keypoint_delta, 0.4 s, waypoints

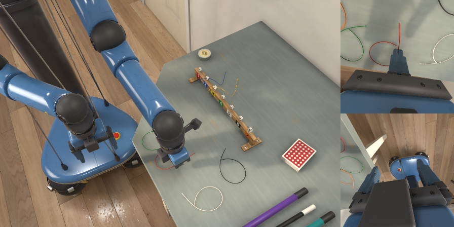R -286 790 419, 0 100 0, -92 0 -40, 94. L -46 839 393, 4 100 2, 50 0 -87, 0. Camera 1676, -7 82 57, 100 8 0

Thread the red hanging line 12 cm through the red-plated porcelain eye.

R499500500501499501501499501 L483403522550491506557491519
